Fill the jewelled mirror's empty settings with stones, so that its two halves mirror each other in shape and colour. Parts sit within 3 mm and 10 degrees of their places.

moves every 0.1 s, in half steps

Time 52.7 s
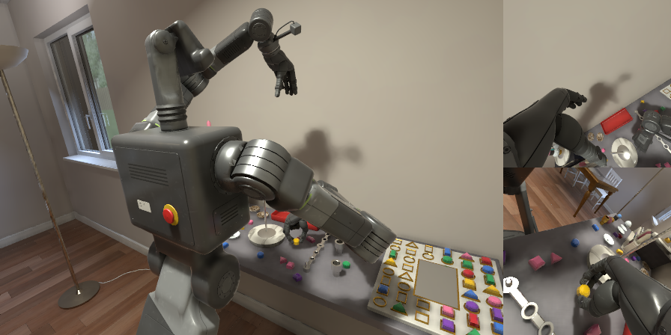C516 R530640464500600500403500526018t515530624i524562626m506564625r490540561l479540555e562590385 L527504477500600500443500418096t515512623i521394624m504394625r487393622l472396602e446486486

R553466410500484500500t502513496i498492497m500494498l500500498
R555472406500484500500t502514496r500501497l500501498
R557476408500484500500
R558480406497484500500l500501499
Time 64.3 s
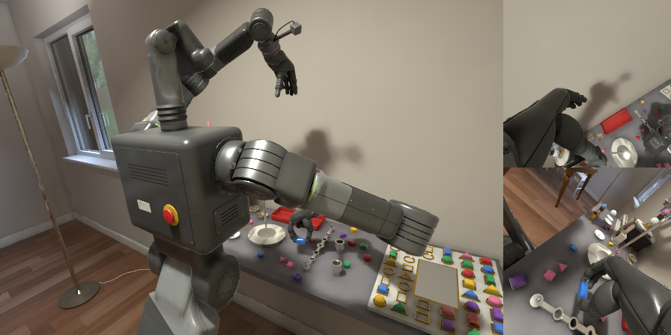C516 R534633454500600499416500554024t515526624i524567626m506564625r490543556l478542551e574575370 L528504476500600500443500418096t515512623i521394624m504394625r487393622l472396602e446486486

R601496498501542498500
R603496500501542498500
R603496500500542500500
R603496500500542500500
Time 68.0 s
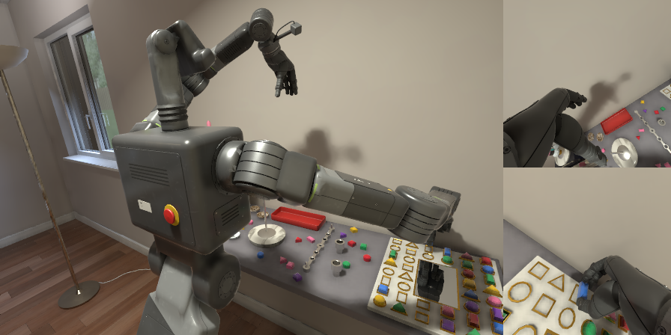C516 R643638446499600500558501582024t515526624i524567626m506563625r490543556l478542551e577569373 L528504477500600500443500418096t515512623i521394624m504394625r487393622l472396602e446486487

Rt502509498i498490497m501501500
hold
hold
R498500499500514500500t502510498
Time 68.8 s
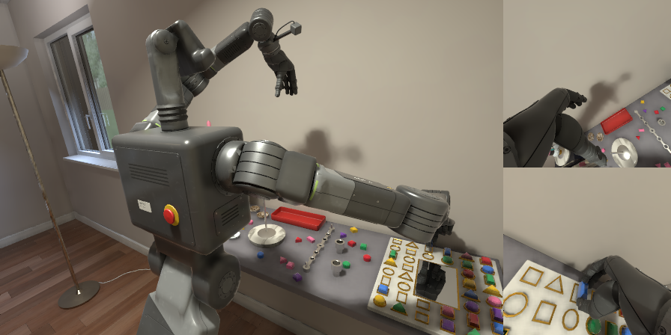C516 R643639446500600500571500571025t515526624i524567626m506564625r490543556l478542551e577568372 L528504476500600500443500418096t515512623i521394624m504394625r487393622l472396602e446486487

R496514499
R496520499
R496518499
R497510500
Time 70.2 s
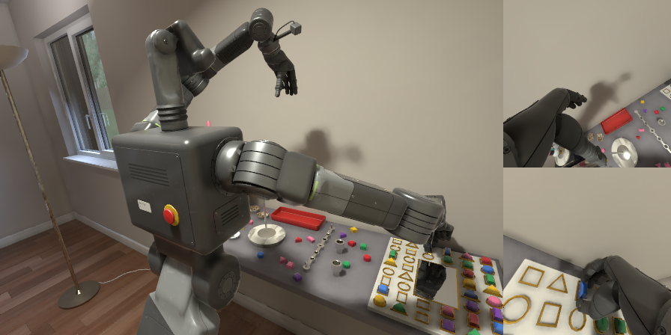C516 R643644446500600500576500565028t515523625i524569626m506565624r490543556l478542551e576570373 L528504476500600500443500418096t515512623i521394624m504394625r487393622l472396602e446486487

Rt500497500i500504500m500509501r500498504l500499503
R497494500m500510501
R493478502502502501500i499502500m500510501r500498507l501498506
R487460508m500507501l501499503
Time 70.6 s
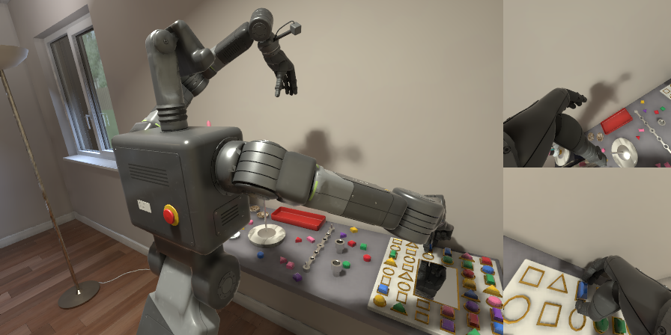C516 R642643446500600500576500565037t515521625i524573626m506573625r490541559l478541554e577569373 L528504476500600500443500418096t515512623i521394624m504394625r487393622l472396602e446486487

R469452522503508502500m500500501r500500504l500500503
R445458536506512505500m500497500r500500502l500500502
R423466550508518506500r500500502
R411472556510520507500r500500502
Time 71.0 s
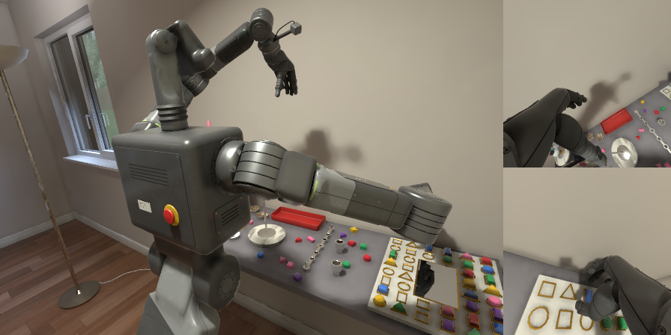C516 R634635453497600504581500559038t515520625i523573626m506574626r490541564l478540558e577567369 L528504476500600500443500418096t515512623i521394624m504394625r487393622l472396602e446486487

R406478559510520507500l501500501e496506505
R402484557510522507500e494510511
R402492557511522506500e492518521
R406498559512524507500l500499501e487528530
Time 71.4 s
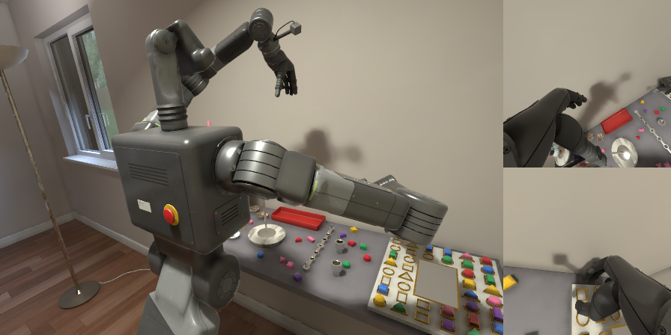C516 R615632464495599511588500547038t515520625i523573626m506574626r490541566l479540559e576569371 L528504476500600500443500418096t515512623i521394624m504394625r487393622l472396602e446486487

R410508567512524507500e482534547
R418516573512524507500
R426526579512524504500
R438532579512526504500
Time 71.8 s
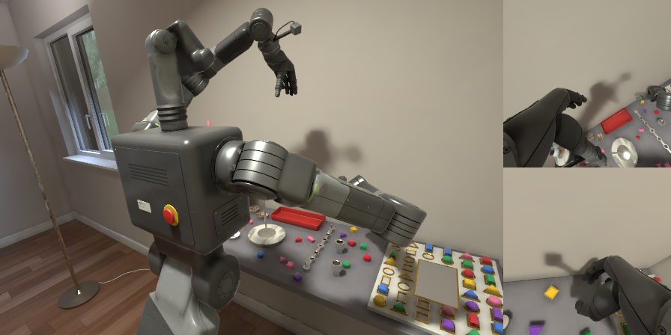C516 R599635478493598521595500532038t515520625i523573626m506574626r490541566l479539560e572577382 L528504476500600500443500418096t515512623i521394624m504394625r487393622l472396602e446486486

R455534564510522503500
R469532544509516502500
R484522521
R492508507503504500500
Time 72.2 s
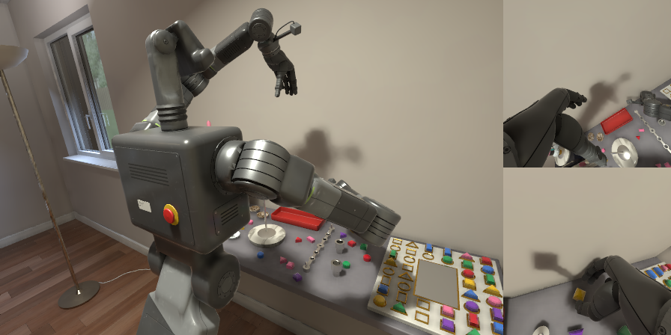C516 R593641488494596527598500521038t515520625i523573626m506574626r490541566l479539560e566583392 L528504477500600500443500418096t515512623i521394624m504394625r487393622l472396602e446486486

hold
hold
hold
R497510500t500505500i500493500m500494500
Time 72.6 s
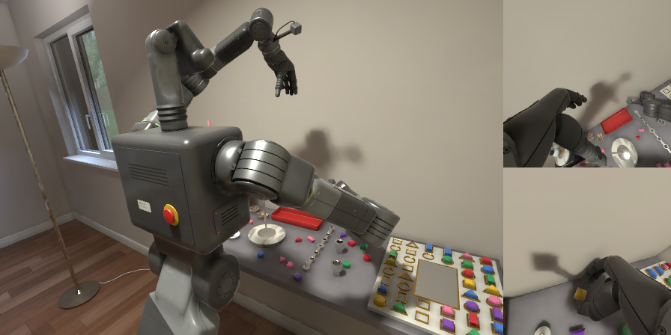C516 R593642488495596527598500520038t515520625i523573626m506574626r490541566l479539560e566583392 L528504476500600500443500418096t515512623i521394624m504394625r487393622l472396602e446486486

R497520500
R497526500499498502500t500505500i500493500m500494500
R498518499t500505500i500493500m500494500
R498512499t500505500i500493500m500494500
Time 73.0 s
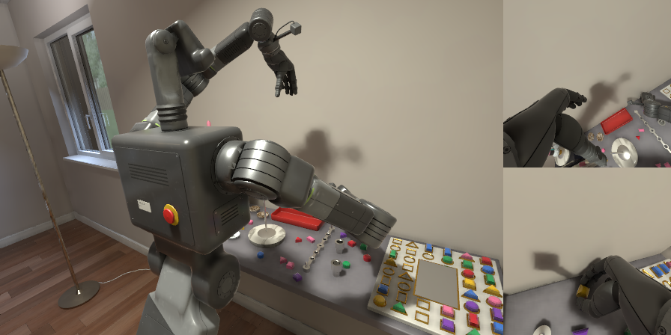C516 R593647489493596527598501521022t515527625i524563626m506565626r490541566l479539560e564584393 L528504476500600500443500418096t515512623i521394624m504394625r487393622l472396602e446486486

Rt500505500i500493500m500494500
Rt500500499i500498500m500494500
Rt500504499i500496499m500498499
Rt501510498i499494498m500497498r500500498l500501498
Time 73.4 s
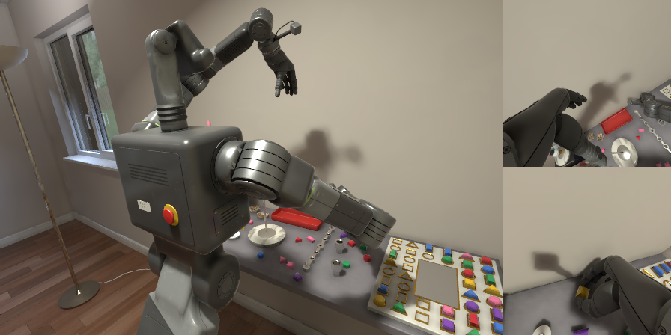C516 R593647489494596527598501521019t515527625i524560626m506561626r490541566l479539560e564585393 L528504476500600500443500418096t515512623i521394624m504394625r487393622l472396602e446486486

Rt501516496i499492497m500495497r500500497l501500497
Rt501517495l501501497
R498494499t502517495i498491497m499493497r500500497l501501497
R500474497i498491497r500500497e511486496
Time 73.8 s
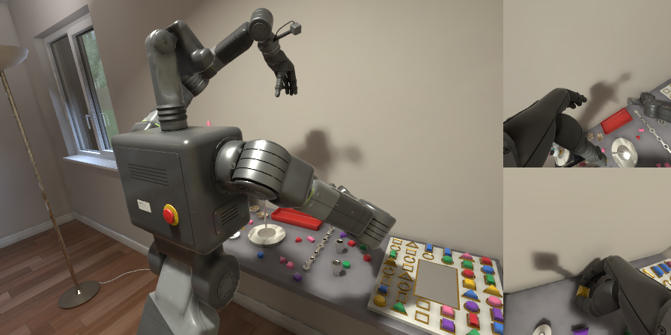C516 R593647488494596527598501521017t515529624i524560626m506562625r490541562l479540556e564585393 L528504476500600500443500418096t515512623i521394624m504394625r487393622l472396602e446486486

R502454491501496498500l500500498e521478486
R509444472501488498500r500500497l500500498
R514454445500480500500
R524466418500474500500m500493497r500501497l500501498
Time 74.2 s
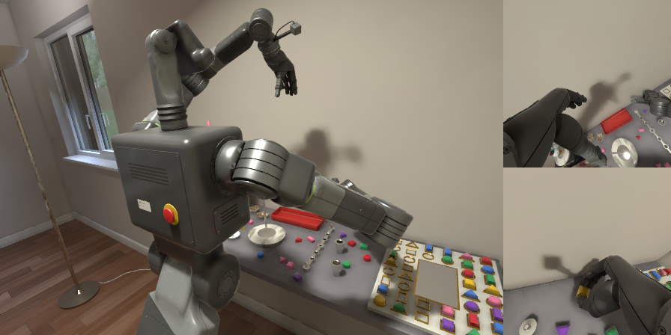C516 R595639484492596526596500527017t515529624i524560626m506562625r490541559l479540554e569580385 L528504477500600500443500418096t515512623i521394624m504394625r487393622l472396602e446486486

R530474400500468500500
R533480390500464500500
R531484388500462500500r500501498l500501498
R531486388500464500500
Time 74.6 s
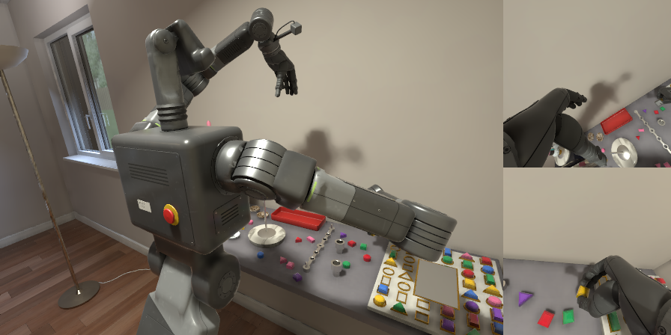C516 R601635463487596524587500549017t515529624i524560626m506562625r490542557l478541552e575572362 L528504476500600500443500418096t515512623i521394624m504394625r487393622l472396602e446486486

R532488391500464500500
R532490387499464502500
R533492390499464502500
R532496394500466500500
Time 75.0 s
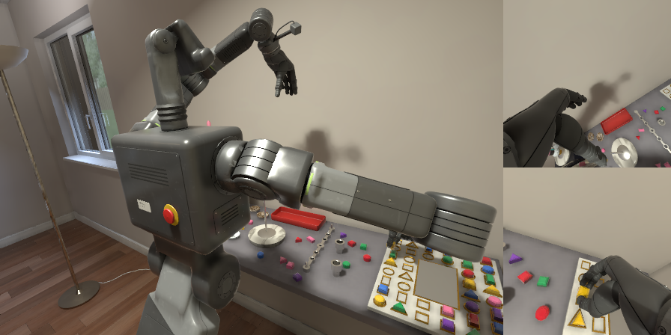C516 R607634441481596520573501568017t515529624i524560626m506562625r490542556l478542551e576559345 L528504476500600500443500418096t515512623i521394624m504394625r487393622l472396602e446486487

R529502402500468500500
R521514426500474500500
R513524450500480500500
R504520478500486500500
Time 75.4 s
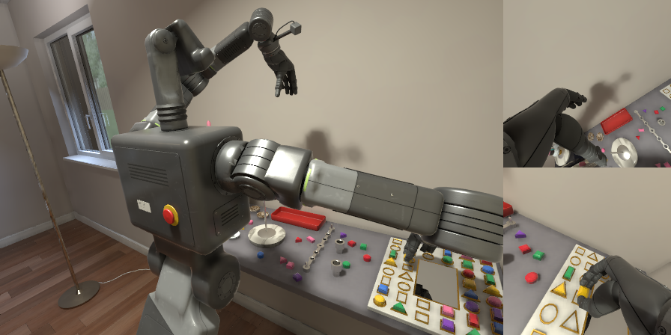C516 R612637425478596516559500581017t515529624i524560626m506562625r490542556l478542551e575554338 L528504476500600500443500418096t515512623i521394624m504394625r487393622l472396602e446486487

R499510492
hold
hold
hold
R498510503500506500500
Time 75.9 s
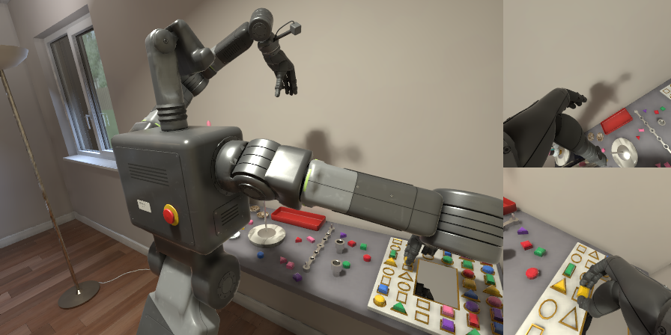C516 R612638424478596516558500582017t515529624i524560626m506562625r490542556l478542551e574555338 L528504476500600500443500418096t515512623i521394624m504394625r487393622l472396602e446486487

R496522505502510501500
R498526503
R497522500500504500500
hold
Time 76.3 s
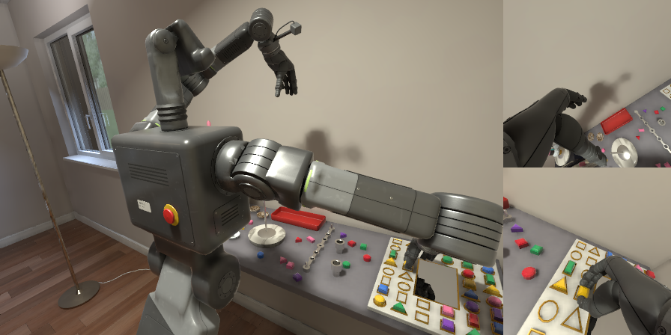C516 R613642425478596517561500579017t515529624i524560626m506562625r490542556l478542551e574557339 L528504476500600500443500418096t515512623i521394624m504394625r487393622l472396602e446486487

hold
R496500499
hold
hold
Rt502513496i499492497m500494498r499501500
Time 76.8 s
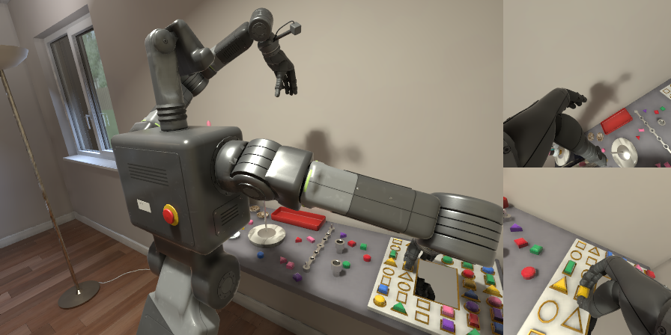C516 R613643425478596517562500579017t515529624i524560626m506561625r490542556l478542551e574557340 L527504476500600500443500418096t515512623i521394624m504394625r487393622l472396602e446486487

R497502500t501506499i499497499m500498499r500501500
Rt500499500i500501500m500501500r500499500
Rr500499500
Rt500499500i500502500m500503501
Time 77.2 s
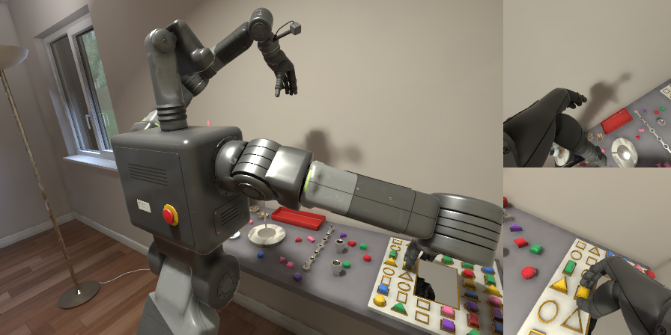C516 R613643425478596517562500579020t515526625i524561626m506561624r490542556l478542550e575558340 L527504476500600500443500418096t515512623i521394624m504394625r487393622l472396602e446486487

Rt500499500i500503500m500504501
Rt500497500i500505500m500507501
R496496499t500492499i500511499m500513501r500498503l500499501
R494478501t500494500i500509500m500515502r500499506l501498505
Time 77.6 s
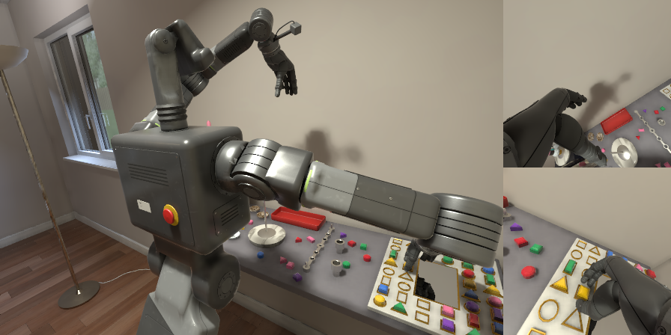C516 R613643425478596517562500579034t515521624i524570625m506571625r490540558l478541551e574558340 L528504476500600500443500418096t515512623i521394624m504394625r487393622l472396602e446486487

R492456507498502499500t500497500i500506500m500506500r500499505l500498504
R483450520498506496500m500500499l500499506
R469460534495510494500t500501500m500498500r500501504l500499504e508478506
R457478550493514492500l501499504e508496516
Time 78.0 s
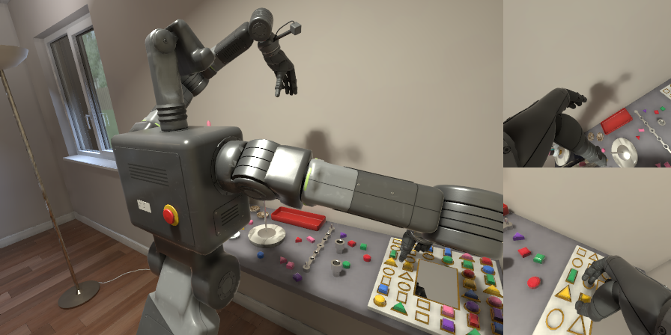C516 R609635429481597515565500576038t515520624i524573626m506574625r490541563l478539558e575553339 L527504476500600500443500418096t515512623i521394624m504394625r487393622l472396602e446486487

R450488563492516491500l501500502
R443496572492518491500r500500502
R438496583490520490500r500499501
R431498588488524489500
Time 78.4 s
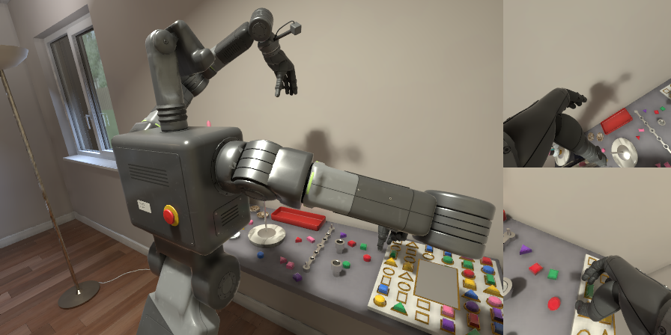C516 R600635441488599512573501569038t515520624i524573626m506574625r490541566l479539559e576559346 L528504476500600500443500418096t515512623i521394624m504394625r487393622l472396602e446486487

R429500592488524489500
R429504592488524489500
R435516586486522489500
R443526572487520490500
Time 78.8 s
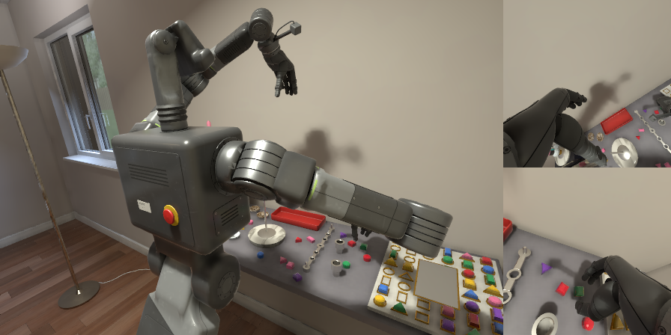C516 R586637461497600504584500555038t515520624i524573626m506574625r490540566l479539559e575572365 L528504477500600500443500418096t515512623i521394624m504394625r487393622l472396602e446486487

R460536550490516493500e480540580
R476534525494512495500
R491520508
R494504501498502499500
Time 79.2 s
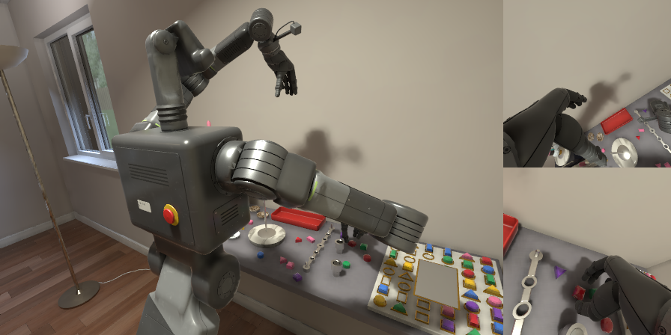C516 R582643466500600500587500549038t515520624i524573626m506574625r490540566l479539559e572578376 L528504476500600500443500418096t515512623i521394624m504394625r487393622l472396602e446486486

R498498499
hold
Rt500503500i500497500m500497500
R497506500500498500500t500505500i500494500m500495500
R498518499500496500500t500505500i500494500m500495500
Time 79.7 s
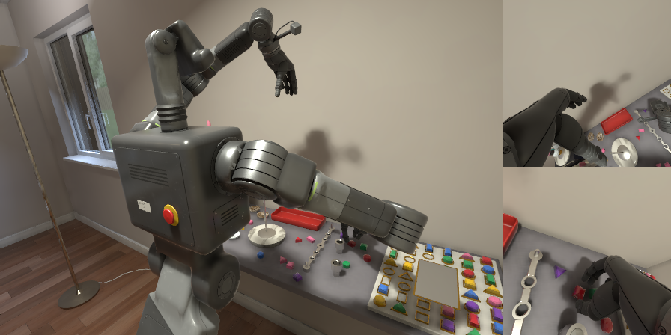C516 R582643466500600500587500549035t515522624i524572626m506572626r490540566l479539559e572578377 L528504476500600500443500418096t515512623i521394624m504394625r487393622l472396602e446486486

R498524499t500505500i500494500m500495500
R498520499t500504500i500494500m500495500
R498510499t500504500i500494500m500494500
Rt500505500i500494500m500494500
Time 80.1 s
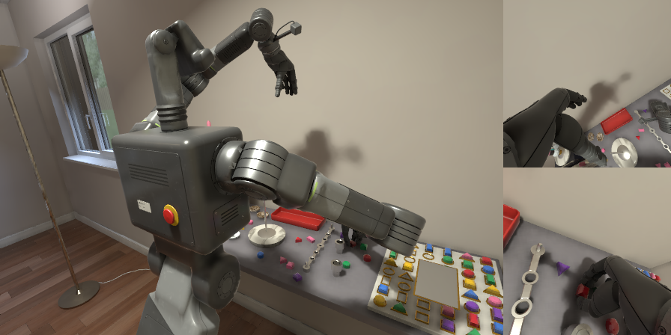C516 R582647465500600500586500550021t515528625i524563626m506564626r490540566l479539559e571579377 L528504476500600500443500418096t515512623i521394624m504394625r487393622l472396602e446486486

R497498500t499500500i500499500m500494500
Rt500505499i499497499m500498499
Rt501511497i499495498m500497498r500500498l500500498
Rt502517495i499493498m500495497r500500497
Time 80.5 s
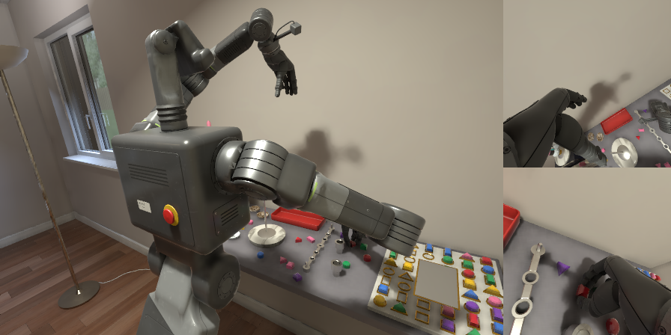C516 R582647466500600500586500550018t515528625i524561626m506562626r490540565l479539559e571579377 L528504476500600500443500418096t515512623i521394624m504394625r487393622l472396602e446486486

Rt501515495l501500497
R498494499t501515495i499492497m499493497r500500497
R500476500500498500500t501515496i499491497r500500497l501501498
R504454501501496498500r500500497l500500498
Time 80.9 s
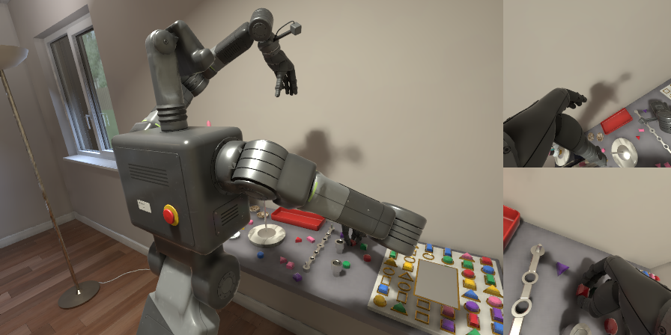C516 R582646465500600500586500551017t515529624i524561625m506562625r490540561l479540556e571579376 L528504476500600500443500418096t515512623i521394624m504394625r487393622l472396602e446486486

R521442498501492498500
R542448494500484500500r500500497l500500498
R574460488500478500500
R597470488500472500500l500501498e522454471
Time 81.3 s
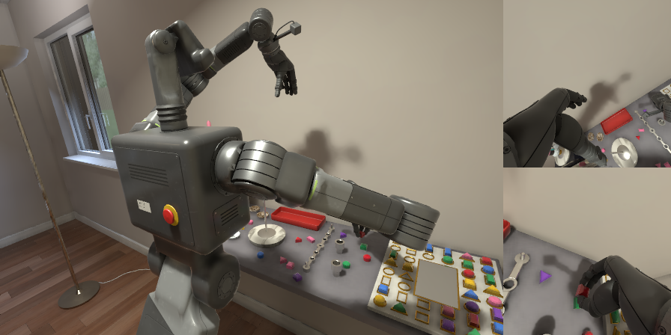C516 R593637464500600500580500560017t515529624i525561625m506562625r491540558l479540553e575573372 L528504476500600500443500418096t515512623i521394624m504394625r487393622l472396602e446486486

R611476486500470500500r499501498l500501498
R612480487500468500500
R605488486500470500500
R598496486501472498500t502515496r500502499l500501499
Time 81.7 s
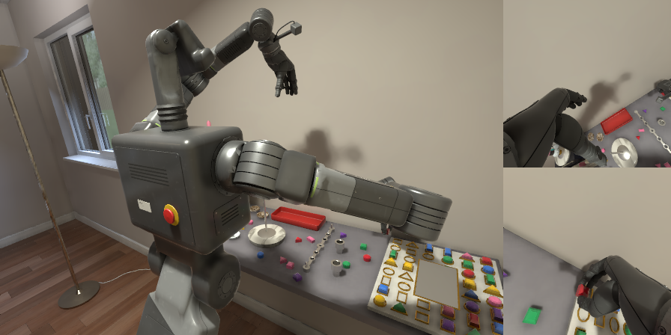C516 R612634462499600500567501574017t515529624i525561625m506562625r490541557l478541551e578566370 L528504476500600500443500418096t515512623i521394624m504394625r487393622l472396602e446486487

R570512490501478498500
R542526494501482498500
R515524496
R504510498
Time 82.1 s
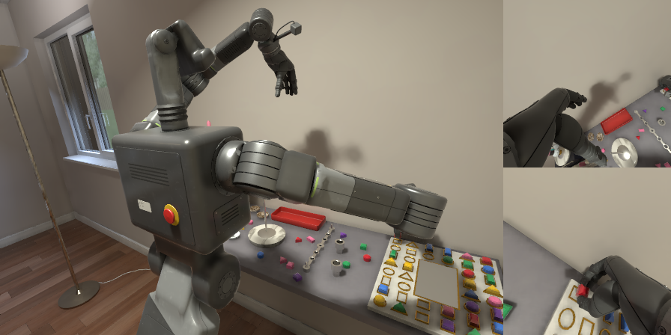C516 R623638461500600500558500582017t515529624i525561625m506562625r490542556l478542551e578566373 L528504476500600500443500418096t515512623i521394624m504394625r487393622l472396602e446486487

hold
hold
hold
R497510500500506500500
R497522500500512500500
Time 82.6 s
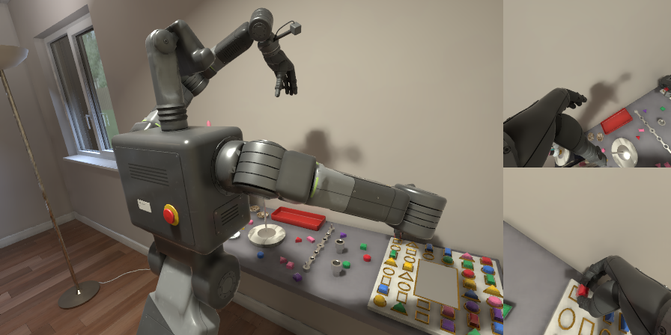C516 R623639461500600500559500581017t515529624i525561625m506562625r490542556l478542551e577567373 L528504476500600500443500418096t515512623i521394624m504394625r487393622l472396602e446486487

R497526500498512499500
R497518500
R497510500
hold
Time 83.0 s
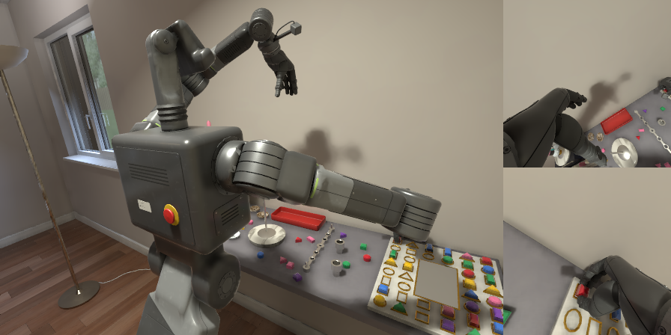C516 R623643461500600500563500578017t515529624i524561625m506562625r490542556l478542551e576569375 L528504476500600500443500418096t515512623i521394624m504394625r487393622l472396602e446486487

hold
hold
Rt501508498i499496499m500496499
R496500499t499500500i500499500m500499500
Rt500499500i500501500m500501500
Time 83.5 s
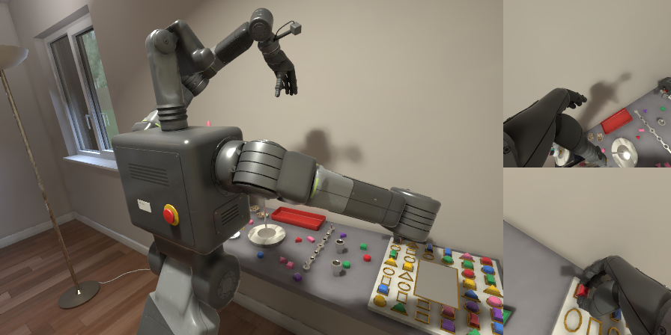C516 R623643461500600500563500578018t515528624i524561626m506562625r490542556l478542551e576569375 L528504476500600500443500418096t515512623i521394624m504394625r487393622l472396602e446486487

Rt500499500i500502500m500502500
Rt500499500i500503500m500503500
R498498499t500498500i500503500m500504501
Rt500493500i500510500m500511501r500500503l500499503
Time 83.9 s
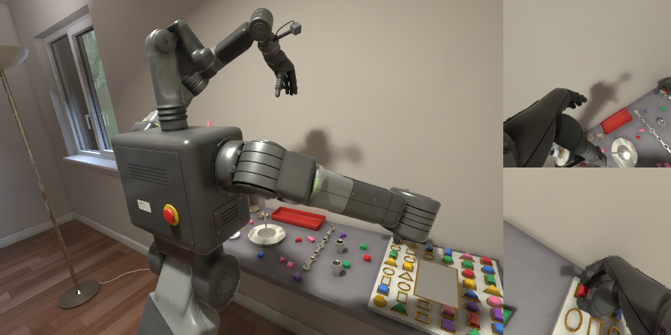C516 R623644461500600500563500578022t515526625i524564626m506563624r490542556l478542551e576569375 L528504476500600500443500418096t515512623i521394624m504394625r487393622l472396602e446486487

R498494499m500513501r500499504
R496476499t500496500m500508500r500498507l501498506
R493456500i499502500m500501500
R483448500500496500500r500500504l500500503e512474481
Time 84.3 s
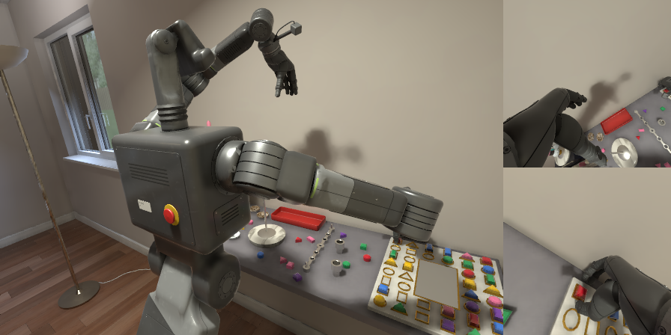C516 R623640461500600500563500578038t515520625i524573626m506575625r490540563l479539557e577568373 L528504476500600500443500418096t515512623i521394624m504394625r487393622l472396602e446486487

R468458499500494500500r500500502l500500502e510476477
R442474497500490500500r500500502l500500502
R421488496502488501500
R402496494500484503500r500500501
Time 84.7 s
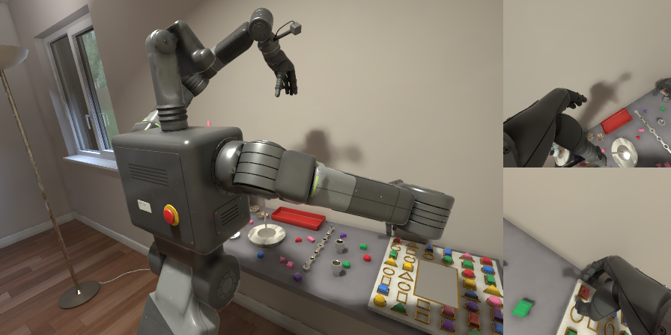C516 R615635461500600500559500581038t515520625i524573626m506573626r490541565l478539559e578565368 L528504476500600500443500418096t515512623i521394624m504394625r487393622l472396602e446486486

R398500493500484500500
R401510496500486500500
R414522495500488500500
R440532497499488502500
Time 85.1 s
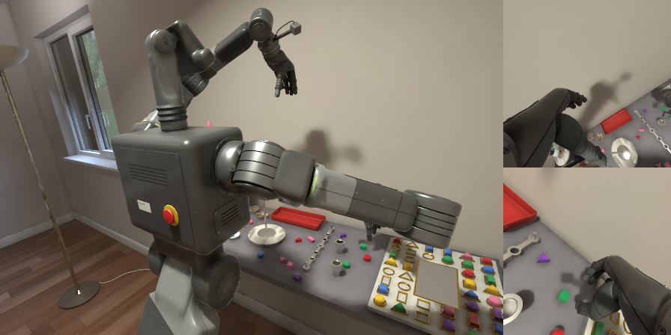C516 R597636459500600500551500586038t515520625i524573626m506573625r490541566l478539559e577566363 L528504476500600500443500418096t515512623i521394624m504394625r487393622l472396602e446486486

R467536498499490502500
R486526499
hold
hold
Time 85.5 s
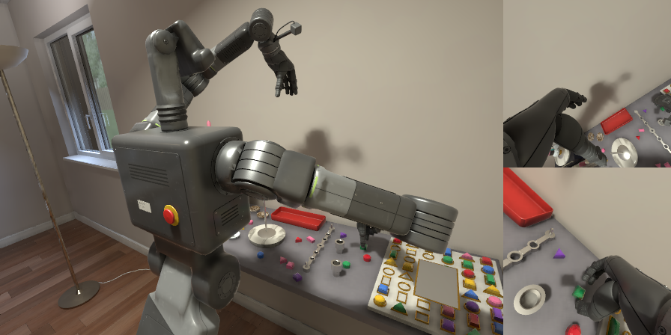C516 R591642459500600500546501589038t515520625i524573626m506573625r490541566l478539559e577569363 L528504476500600500443500418096t515512623i521394624m504394625r487393622l472396602e446486486

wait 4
R500496500
hold
hold
hold
R497510500501504498500t500506500i500494500m500495500
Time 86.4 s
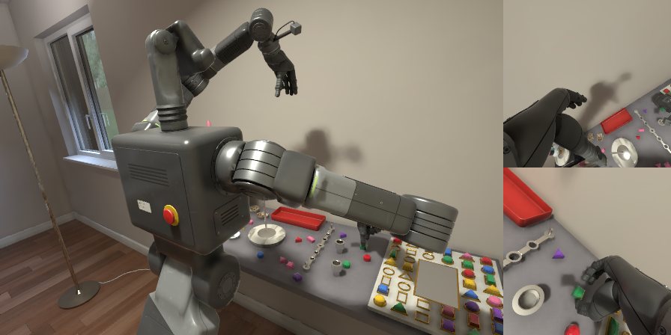C516 R591642459500600500547501589038t515520625i524573626m506573625r490541566l478539559e577569363 L528504476500600500443500418096t515512623i521394624m504394625r487393622l472396602e446486486

R497522500501508498500
R496526499501508498500t500506500i500494500m500495500
R497518500t500505500i500494500m500495500
R497512500t500505500i500494500m500495500
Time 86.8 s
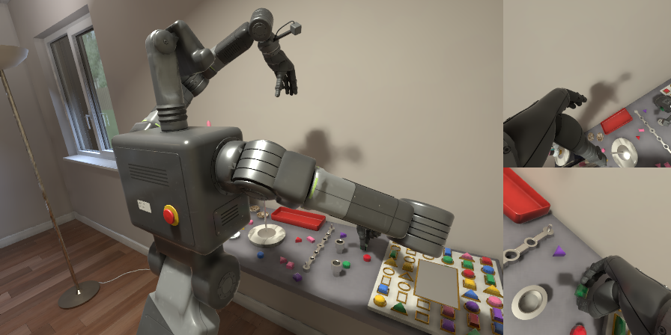C516 R591646459500600500550500586026t515527625i524566626m506568626r490541566l478539559e575571364 L528504476500600500443500418096t515512623i521394624m504394625r487393622l472396602e446486486

Rt500505500i500493500m500494500
Rt500500499i500498500m500494500
Rt500502499i500497499m500499499
Rt501509498i499495498m500498498
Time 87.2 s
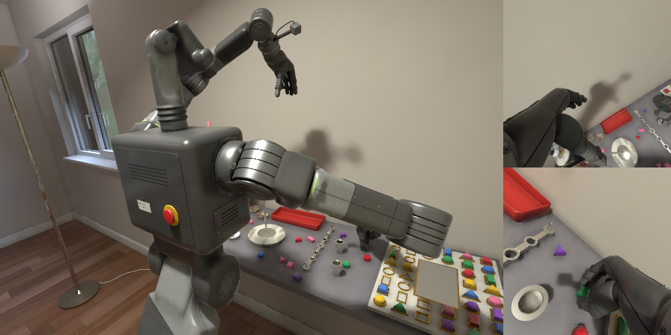C516 R591647459500600501550499586019t515527625i524562626m506562626r490541566l478539559e575572364 L528504476500600500443500418096t515512623i521394624m504394625r487393622l472396602e446486486

Rt501515497i499493498m500496498r500500497l501500498
Rt502518495i499492497m500494497
R498494499t502516495r500500497l501500497
R498474499r500500497
